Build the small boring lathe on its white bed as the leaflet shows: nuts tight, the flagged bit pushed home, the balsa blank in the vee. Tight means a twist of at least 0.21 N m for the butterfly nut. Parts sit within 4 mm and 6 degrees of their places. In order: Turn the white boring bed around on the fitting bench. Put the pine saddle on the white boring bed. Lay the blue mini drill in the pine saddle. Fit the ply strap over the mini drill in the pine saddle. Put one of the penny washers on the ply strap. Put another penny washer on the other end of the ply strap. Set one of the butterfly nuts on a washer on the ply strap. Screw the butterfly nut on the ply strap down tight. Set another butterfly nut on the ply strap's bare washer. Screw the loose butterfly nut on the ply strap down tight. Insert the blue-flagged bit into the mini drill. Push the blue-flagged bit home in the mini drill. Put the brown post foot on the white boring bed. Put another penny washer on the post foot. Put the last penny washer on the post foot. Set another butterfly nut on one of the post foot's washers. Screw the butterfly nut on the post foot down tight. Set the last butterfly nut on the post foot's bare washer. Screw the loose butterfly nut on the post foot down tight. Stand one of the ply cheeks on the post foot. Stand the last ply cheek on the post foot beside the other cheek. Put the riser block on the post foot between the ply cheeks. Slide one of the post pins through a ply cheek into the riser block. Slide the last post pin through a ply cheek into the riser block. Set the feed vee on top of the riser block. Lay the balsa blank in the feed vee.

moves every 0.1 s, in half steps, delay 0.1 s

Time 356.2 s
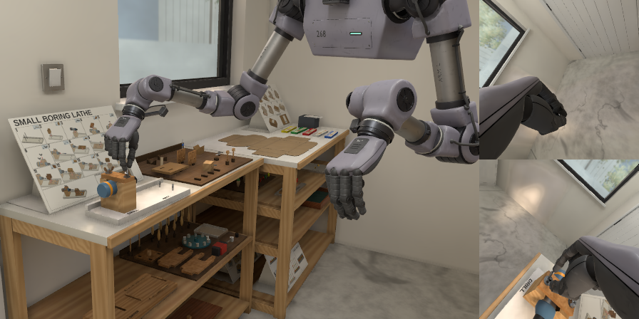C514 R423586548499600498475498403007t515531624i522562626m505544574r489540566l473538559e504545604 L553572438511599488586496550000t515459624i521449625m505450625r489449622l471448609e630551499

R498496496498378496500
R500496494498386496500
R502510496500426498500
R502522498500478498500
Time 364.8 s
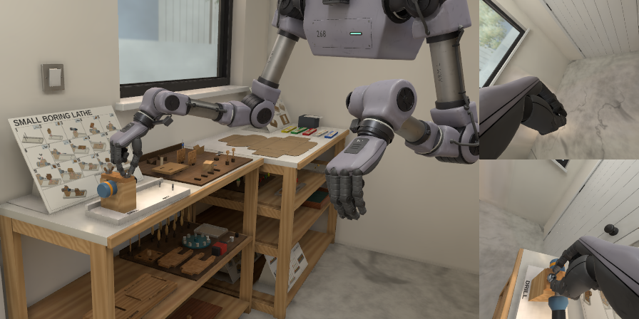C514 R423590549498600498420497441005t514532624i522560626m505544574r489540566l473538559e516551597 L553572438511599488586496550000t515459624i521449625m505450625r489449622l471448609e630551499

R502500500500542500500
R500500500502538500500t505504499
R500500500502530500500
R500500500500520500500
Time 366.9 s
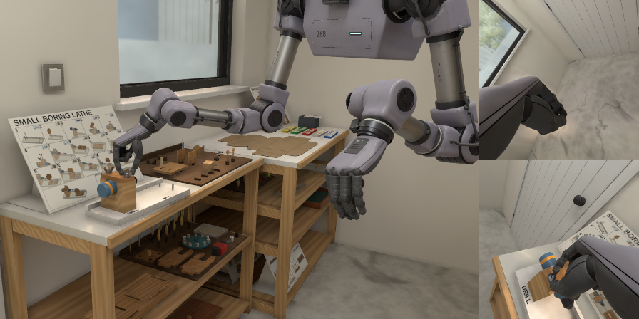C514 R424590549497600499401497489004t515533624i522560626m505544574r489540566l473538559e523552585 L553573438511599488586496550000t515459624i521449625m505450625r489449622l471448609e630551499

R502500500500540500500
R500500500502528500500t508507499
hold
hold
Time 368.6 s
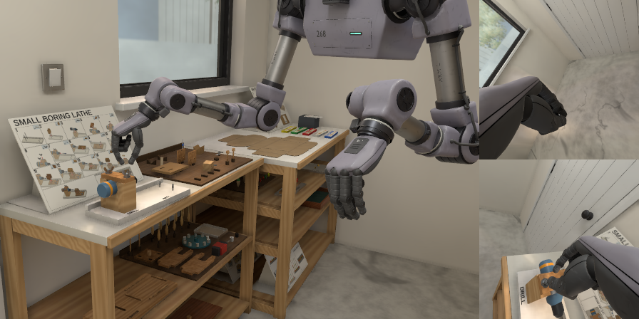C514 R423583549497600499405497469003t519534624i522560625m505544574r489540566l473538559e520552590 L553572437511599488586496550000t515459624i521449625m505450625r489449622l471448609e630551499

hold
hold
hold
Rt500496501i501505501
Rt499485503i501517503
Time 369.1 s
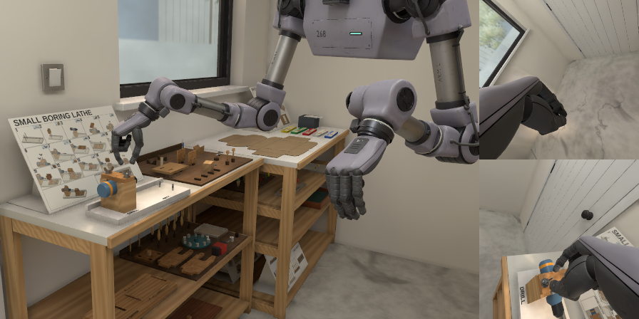C514 R423583549497600499405497469007t515531624i522562626m505544574r489540566l473538559e520552590 L553572438511599488586496550000t515459624i521449625m505450625r489449622l471448609e630551499

Rt500470502i503532502
Rt500464498i503535498
Rt501471496i503525496
hold
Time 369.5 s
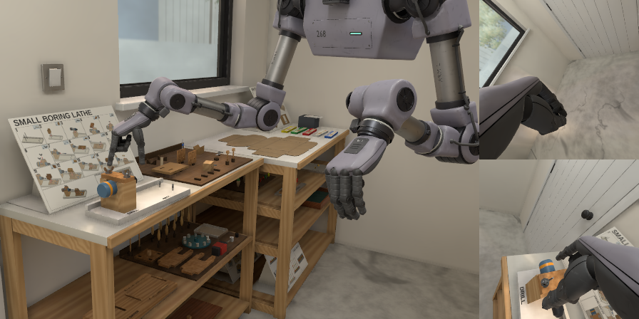C514 R423583549497600499405497469057t515499626i525597627m505544574r489540566l473538559e520552590 L553572438511599488586496550000t515459624i521449625m505450625r489449622l471448609e630551499

Rt500493498
hold
R500500502t500505501i500499500
R501502520506502502500t500508501i500495501
R503504542512508505500t500511501i499492501
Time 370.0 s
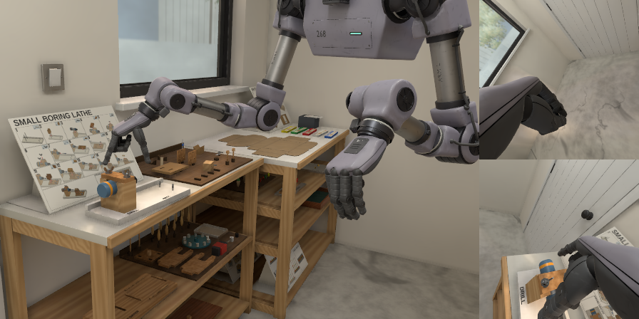C514 R423583549497600499405497469070t515489623i526604625m505544574r489540566l473538559e520552590 L553572438511599488586496550000t515459624i521449625m505450625r489449622l471448609e630551499

R505508570519514511500t500511500i499491500
R504510590525516514500t500511496i499490500
R505510602529518516500t500511490i499490495
R505510606529520516500t500510487i499490491
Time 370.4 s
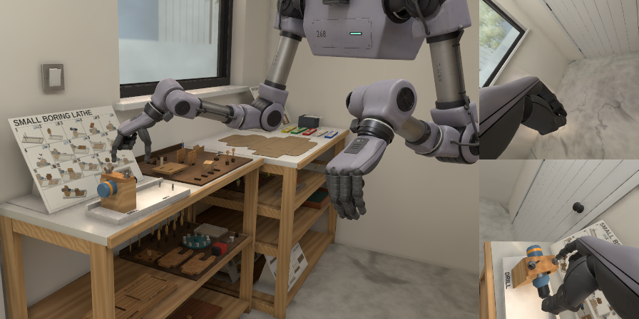C514 R424584563491599512403494476050t516504624i525593626m505544574r489540566l473538559e524553597 L553572438511599488586496550000t515459624i521449625m505450625r489449622l471448609e630551499

R505512606531520518500t500510488i500490487
R503512604531518518500t500510493i500491489
R505512602529518516500t500511497i499491493
R504512598527518514500t500510499i499490497
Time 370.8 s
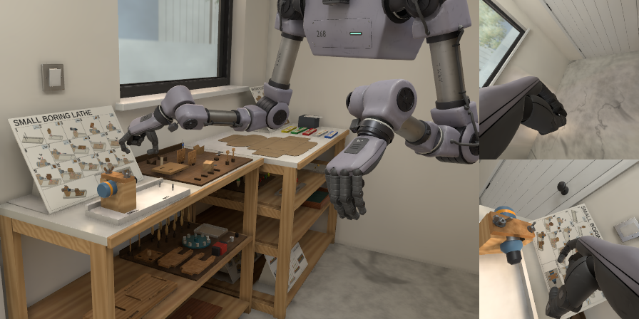C514 R424586586482592535402485488029t516517609i524578613m505544574r489540566l473538559e529552609 L553572437511599488586496550000t515459624i521449625m505450625r489449622l471448609e630551499

R504512586525516512500t500510500i499490499
R502508564521512511500t500507500i499490500
R501504540512508507500i500495500
Rt500498500i500499500
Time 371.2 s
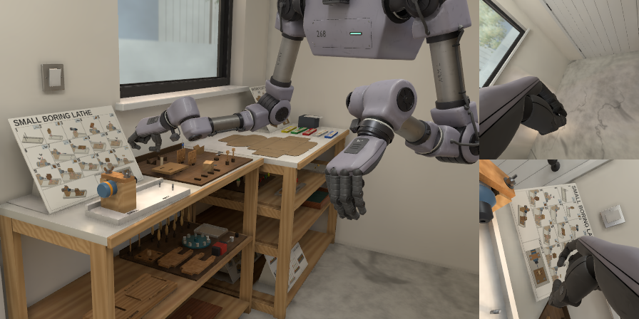C514 R425588605479583552403478496011t516529609i523566610m505544574r489540566l473538559e531550618 L553572438511599488586496550000t515459624i521449625m505450625r489449622l471448609e630551499

Rt500500498i499493497m500500498r500500498l500500499
Rt500495500i500498500m500499500r500501500l500500501
Rt499500500m500500501l500500501
Rt500503500i500499500m500500501r500500501l500500501 B500494495
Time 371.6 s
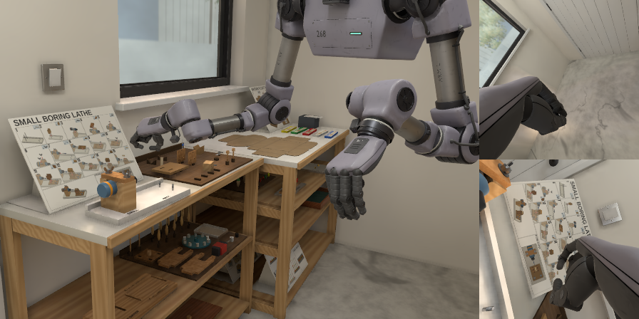C514 R425588607479582554403477497008t516529608i522560608m505543573r489540565l473538559e531550619 L553572438511599488586496550000t515459624i521449625m505450625r489449622l471448609e630551499

Rt501511496i499492496m500500498r500500498l500500498 B499481485
Rt500502500i500501500m500500499r500499500l500500499 B497466473
Rm500500501 B495453463
Rm500500501r500500501l500500501 B494445457
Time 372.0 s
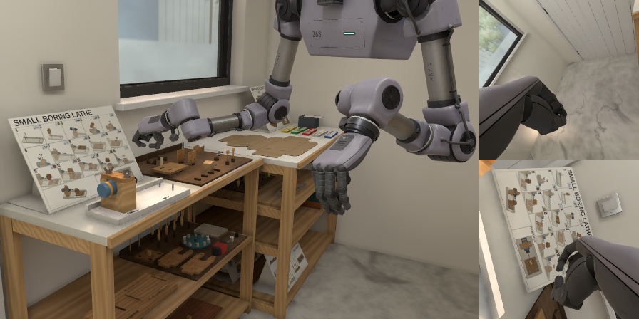C514 R424588619481582555403477501000t516535606i522557607m505543573r489540565l473538559e530550627 L545572445511599487588496547000t515459624i521449625m505450625r489449622l471448609e624551504

B494439453
B494441454
B495448459
B496458466
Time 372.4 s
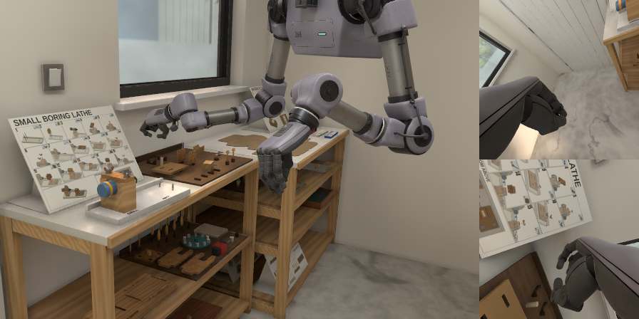C514 R423588661488582557404477513007t515531608i522562609m505543574r489540566l473538560e530550655 L520573473509599486594496535000t515459624i521449625m505450625r489449622l471448609e607551520

B497473477
B499488490
hold
R500502496
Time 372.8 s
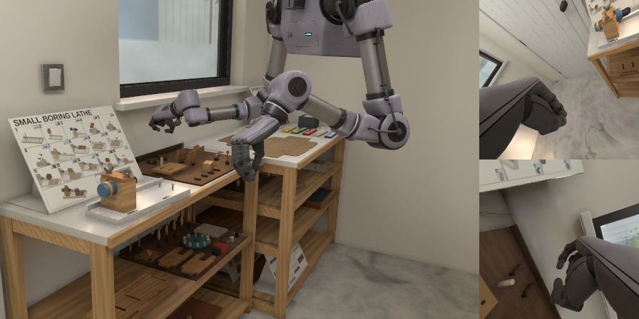C514 R426588684492582557405477520007t515531608i522562609m505543574r489540566l473538560e532550670 L509573489508599485596496528000t515459624i521449625m505450625r489449622l471448609e598551531

hold
hold
hold
R505506520504496500500
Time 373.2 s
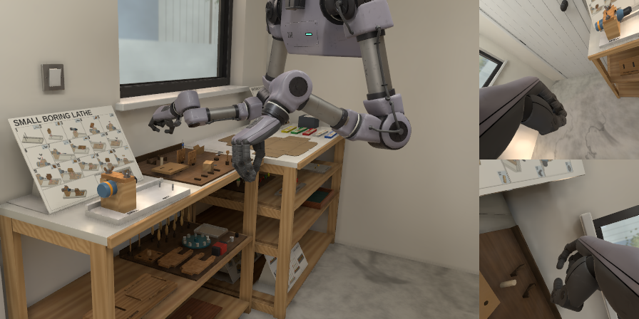C514 R426588683492582557405477520007t515531608i522562609m505543574r489540566l473538560e532550670 L509572488508599485596496528000t515459624i521449625m505450625r489449622l471448609e599551530

R513512543510494499500
R520520569516490499500
R521524583518486499500
R526528593520486499500
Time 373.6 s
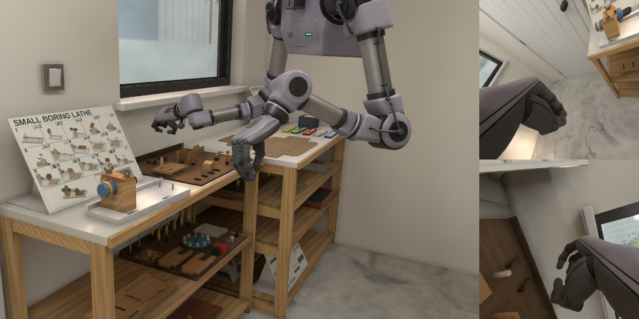C514 R428590691490578562404476515007t515531608i522562609m505543574r489540566l473538560e534548677 L509572488508599486596496528000t515459624i521449625m505450625r489449622l471448609e599551530

R526526593520486499500
R526528595520484499500
R526528597522484499500
R526528595520484499500
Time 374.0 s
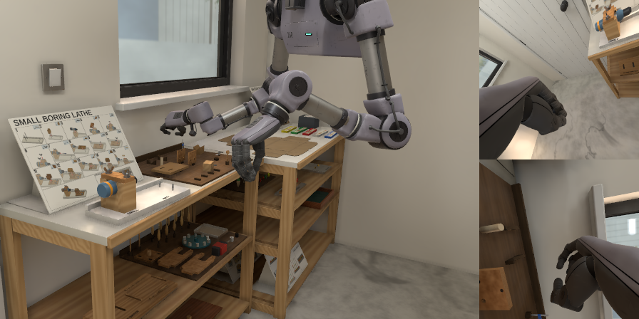C514 R433595711484568571403476501007t515531608i522562609m505543574r489540566l473538560e539539692 L509572488508599486596496528000t515459624i521449625m505450625r489449622l471448609e599551530

R526528593520486499500
R523524585518488499500
R521522573516488499500
R516516555512490499500
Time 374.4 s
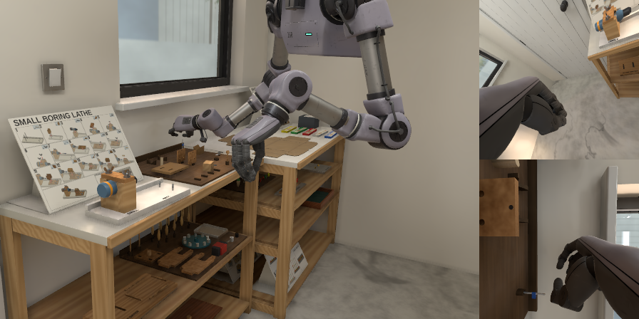C514 R438601730477557579403478487007t515531608i522562609m505543574r489540566l473538560e539532700 L509572488508599486596496528000t515459624i521449625m505450625r489449622l471448609e599551530

R511512539508494499500
R505506520
hold
R500500500500500498500
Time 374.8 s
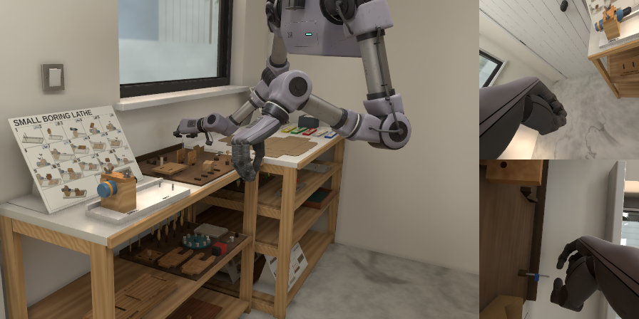C514 R440603739473552581404479481007t515531608i522562609m505543574r489540566l473538560e538530703 L509572488508599486596496528000t515459624i521449625m505450625r489449622l471448609e599551530

hold
hold
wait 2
R500500498
hold
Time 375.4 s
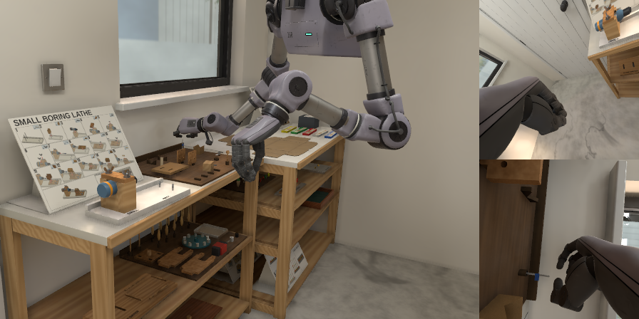C514 R440603739473552581404480481007t515531608i522562609m505543574r489540566l473538560e538530703 L509572488508599485596496528000t515459624i521449625m505450625r489449622l471448609e599551530

hold
hold
R493516508498500502500
R487532519496500504500
R487534523
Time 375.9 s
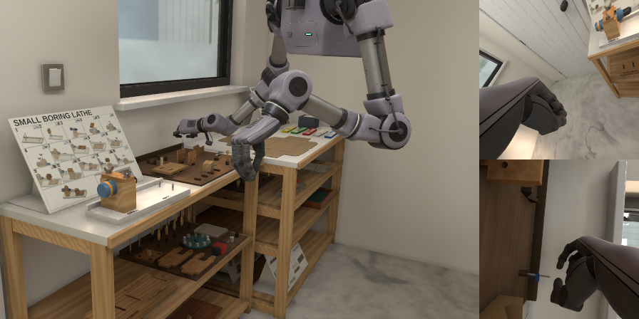C514 R440604740473552581404480481007t515531608i522562609m505543574r489540566l473538560e537530702 L509572488508599485596496528000t515459624i521449625m505450625r489449622l471448609e599551530

R491526523
R495514514
hold
hold
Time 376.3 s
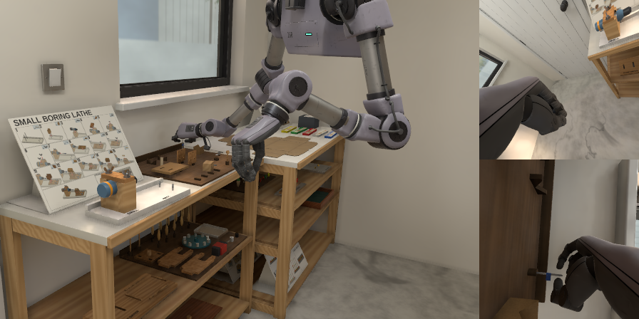C514 R438610744472553580404478481007t515531608i522562609m505543574r489540566l473538560e531533699 L509572488508599485596496528000t515459624i521449625m505450625r489449622l471448609e599551530

hold
Rt501505500i500497500
Rt500506500i499496500
Ri499495500
Rt500503500i500495500
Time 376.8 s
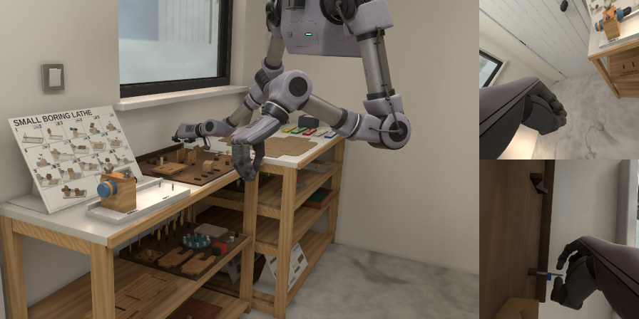C514 R438610744472553580404478481002t516534608i522560609m505543574r489540566l473538560e531533699 L509572488508599486596496528000t515459624i521449625m505450625r489449622l471448609e599551530

Rt500502500i499495500
Rt500502500i499495500
Rt500503500i499495500
Rt500504500
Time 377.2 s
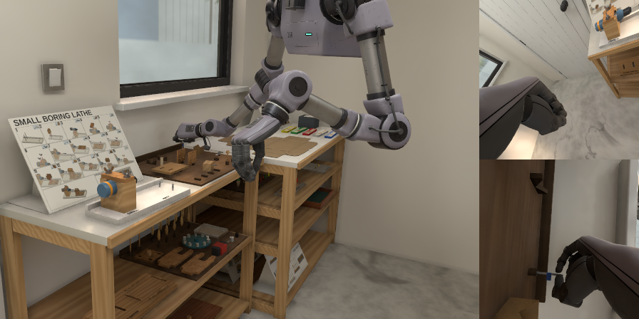C514 R438610744472553580404478481000t515537609i521554609m505543574r489540566l473538560e531533699 L509572488508599485596496528000t515459624i521449625m505450625r489449622l471448609e599551530

Rt500504500
Rt501501499i500498499
Rt501503498i500495497m500500498r500500498l500500498
Rt501505496i499494495m500500497r500500497
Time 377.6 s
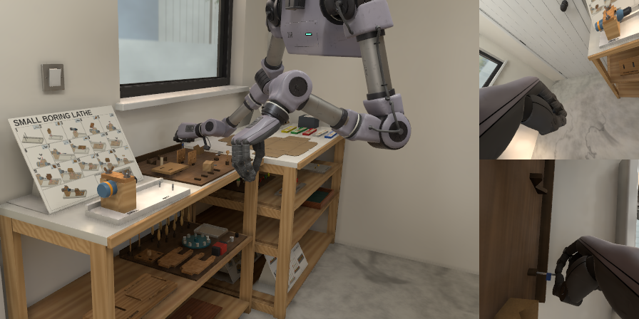C514 R438610744472553580404478481000t515540609i521552610m505543574r489540566l473538560e531533699 L509572488508599485596496528000t515459624i521449625m505450625r489449622l471448609e599551530

Rm500500497l500500497
R500498500t501506497i500493496m500500497r500500497
R500492500m500500497r500500497l500500498
R500486502m500500497l500500498
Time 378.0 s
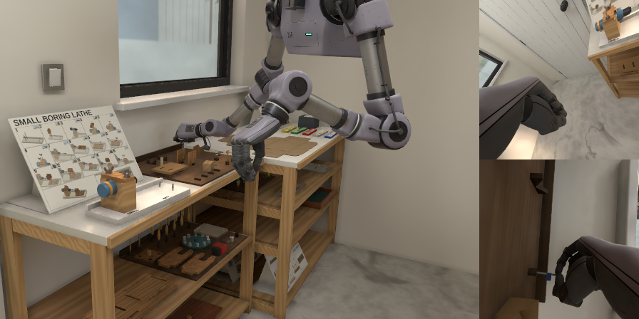C514 R438610744472553580404478481000t515539608i521551610m505543571r489540563l473538557e531533700 L509572488508599485596496528000t515459624i521449625m505450625r489449622l471448609e599551530

R500482502m500500497r500500497l500500498
R500478500
R500476500m500500497r500501497l500501498
R500476500
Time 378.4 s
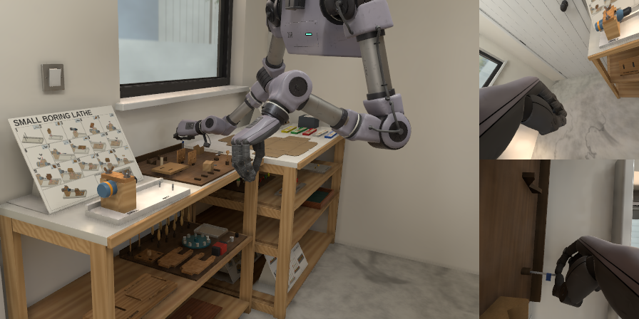C514 R438607744472553580404478481000t515539609i521551610m505543567r489540559l473538555e533531702 L509572488508599486596496528000t515459624i521449625m505450625r489449622l471448609e599551530

R500476500t501504498i500495497m500500497l500501498
R499482482496502498500t501503499i500497498m500501499r500501500l500501499
R493490450486504493500m500501501r500501501l500501500
R489498421477504489500m500500503r500500502l500500501
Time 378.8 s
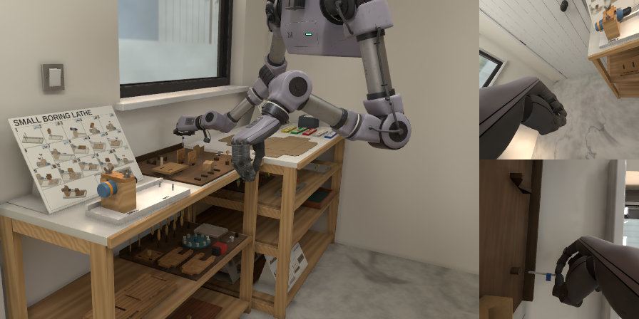C514 R437601743473554580404478482000t515539609i521551610m505544564r488541557l473539552e535528705 L509573488508599486596496528000t515459624i521449625m505450625r489449622l471448609e599551530

R486500401473506486500i500496497
R485500395473506484500l500500501
R483500389471506484500m500500501r500500501l500500501
R483500391469506484500i500497498
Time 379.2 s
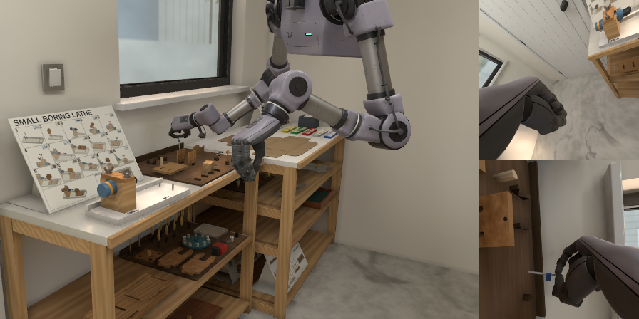C514 R435602724482570569402485489000t515539609i521551610m505544567r488541559l473539553e538532700 L509572488508599485596496528000t515459624i521449625m505450625r489449622l471448609e599551530

R483500393469506482500
R483500391469506482500
R483500391469506484500t501504498i500496497
R485500393469506484500i500495497m500500499r500500499l500500499
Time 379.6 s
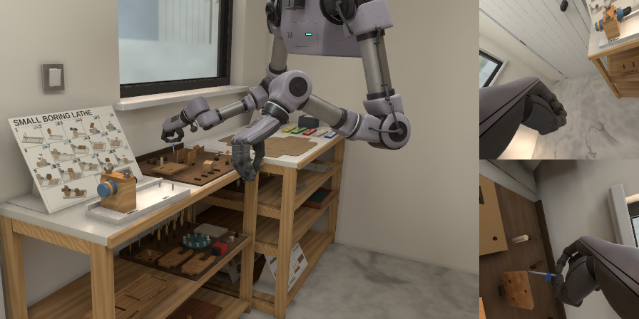C514 R432602703492584554400494495000t515539609i521551610m505544567r488541560l473539554e536540690 L509572488508599485596496528000t515459624i521449625m505450625r489449622l471448609e599551530

R485500395471506482500t501505497m500501498r500501498
R483500393471506482500t501506497i500494496m500500497l500501498
R481500393469508484500m500500497r500501498
R483500393469508484500m500501498r500501498l500501498
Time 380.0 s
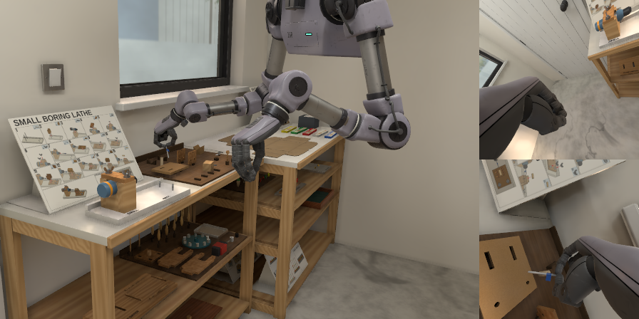C514 R429603677506594532400507500000t515539609i521551610m505544565r488542558l472539553e530547677 L509572488508599485596496528000t515459624i521449625m505450625r489449622l471448609e599551530

R483502397469506482500
R483502397469506482500t501505498i500495497
R483502393469506484500i500494496
R483504393469506484500i500495497
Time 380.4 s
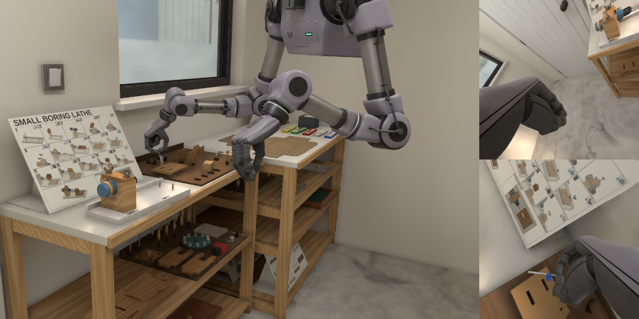C514 R426603654519598510402519502000t515539609i521551610m505545563r488543556l472540551e521551662 L509572488508599485596496528000t515459624i521449625m505450625r489449622l471448609e599551530

R483504393469506484500t501503499i500496498m500499501r500499501l500500501
R483502395469506484500m500499502r500499502l500499502
R485504395469506484500t501504498i500496497r500499502
R485504397471508484500t501503498
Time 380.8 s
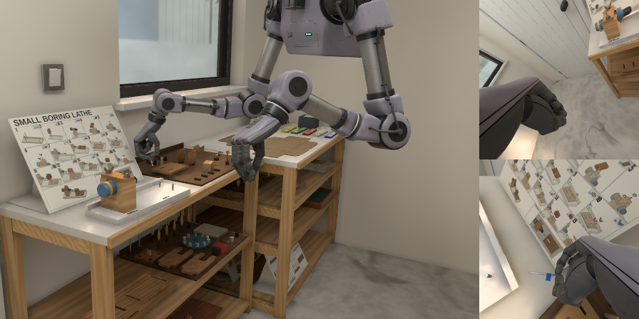C514 R423604630530594487405531500000t515539609i521551610m505544564r488542557l472540552e512551649 L509572488508599485596496528000t515459624i521449625m505450625r489449622l471448609e599551530

R486504401473506484500t501504498m500500501
R486502413475506486500t501503498
R489502429477504489500m500500501r500499501l500500501
R493502452486504493500t501504498
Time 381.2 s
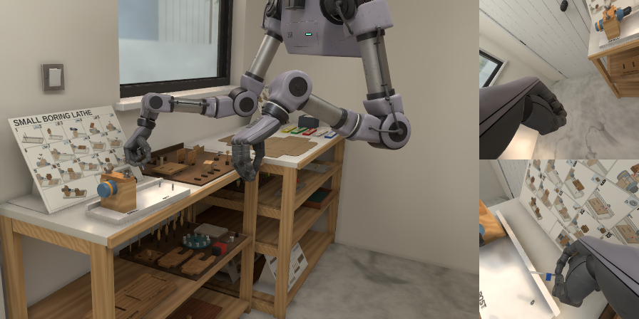C514 R420604608540586467409542497000t515539609i521551610m505544566r488542558l472539553e504549638 L509572488508599485596496528000t515459624i521449625m505450625r489449622l471448609e599551530

R497502480
R500500494498500500500t501503499i500497498m500500501
Rr500500501
hold
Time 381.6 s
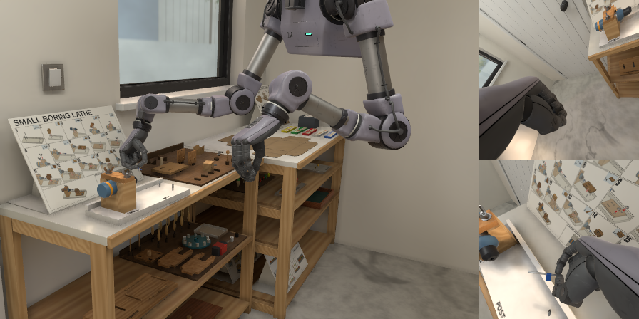C514 R419605602542582461410544496000t515538608i521551610m505544567r488541559l473539554e502547635 L509572488508599485596496528000t515459624i521449625m505450625r489449622l471448609e599551530

Rt500503499
B500501500
B501505497
B501512490
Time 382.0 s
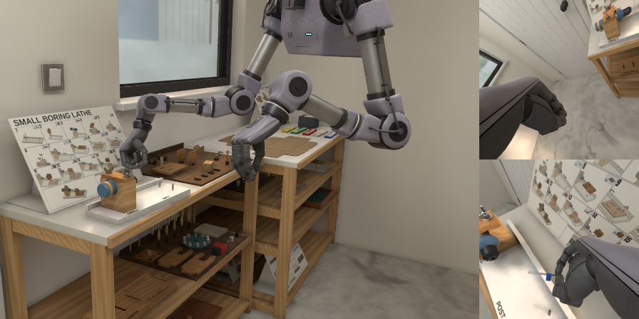C514 R420604602542582461410544496000t515539609i521551610m505544567r488541560l473539554e502547635 L509572488508599486596496528000t515459624i521449625m505450625r489449622l471448609e599551530

B503520482
B504529475
B505537469
B506544463
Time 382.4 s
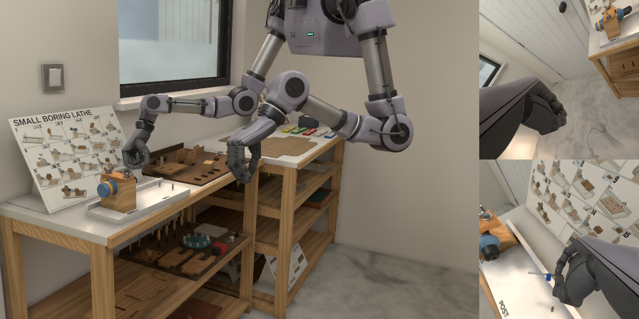C514 R422605601540582459410544500000t515539609i521551610m505544567r488541560l473539554e505547630 L506573484507599485597496523000t515459624i521449625m505450625r489449622l471448609e597551521

B508551457
B510557451
B510561447
B511566443
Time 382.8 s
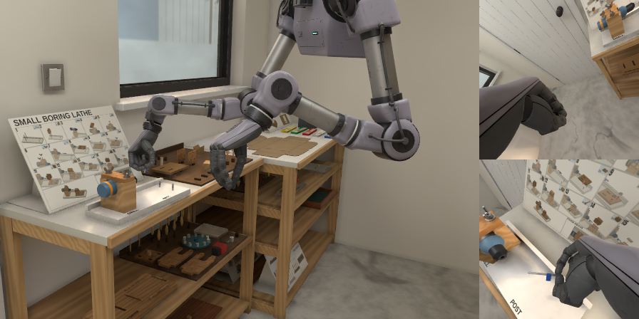C514 R427605597535582454411544510000t515539609i521551610m505544567r488541560l473539554e514547617 L496572471506599484599496512000t515459624i521449625m505450625r489449622l471448609e591551497

B511569441
B512571440
B513572438
B513572438
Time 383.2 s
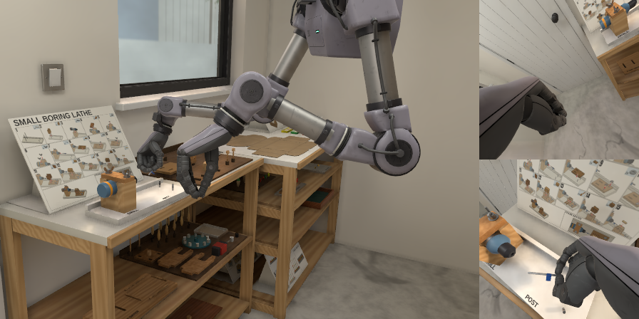C514 R434605592527582449414544526000t515539609i521551610m505544567r488541560l473539554e523547596 L481573455503599483600496494000t515459624i521449625m505450625r489449622l471448609e579551465

B512570440
B512568441
B511566442
B510562446
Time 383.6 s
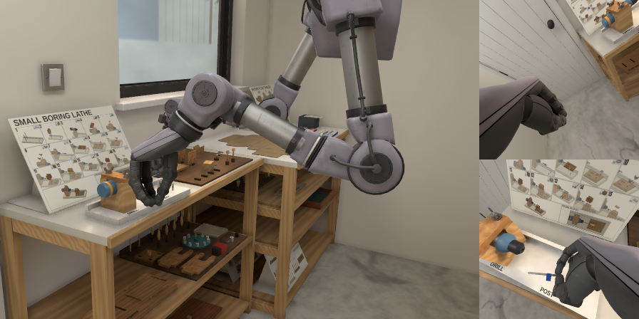C514 R440605585517582445420544541000t515539609i521551610m505544567r488541560l473539554e528547574 L462573442500599483597496477000t515459624i521449625m505450625r489449622l471448609e560551434

B509557452
B508551457
B507544462
B506538467
